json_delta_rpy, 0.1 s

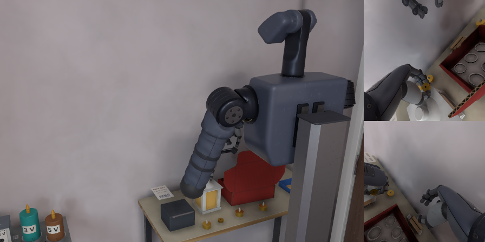R 554 -85 1041, 0 0 -100, 91 42 0, 29, tips 15 25 125, 24 69 126, 6 69 125, -10 40 66, -22 39 60. L 494 66 915, 0 0 -100, -98 22 0, 15, tips 16 -32 124, 24 -63 125, 5 -62 125, -10 -43 56, -22 -42 51. Camera -878 738 1721, 88 -34 -33, -36 -93 0

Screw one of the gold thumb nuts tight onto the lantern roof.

{"left": {"rotation": {"roll": 0.1, "pitch": 0.0, "yaw": -10.4}, "grip": 0.00}}
